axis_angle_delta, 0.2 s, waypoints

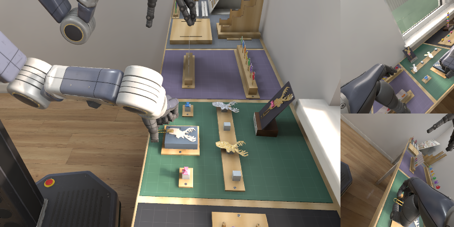R 457 -172 19, 8 2 -100, 20 98 3, 10, tips 17 28 107, 18 63 109, 6 43 71, -10 40 63, -22 40 57. L 511 52 208, 7 -17 -98, -92 36 -13, 96, tips 15 12 123, 21 -106 124, 4 -106 125, -13 -107 122, -28 -104 102. Camera 457 -671 475, 5 78 -63, 100 -9 -3

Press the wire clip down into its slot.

right position: 0.0 -0.1 0.7; gripper: 1.3; thumb: 0.0 0.0 -0.1; index: 0.0 0.4 -0.1; middle: 0.0 0.0 0.3; ring: 0.0 0.0 0.2; little: 0.1 -0.1 0.1
left position: 0.0 0.0 0.0
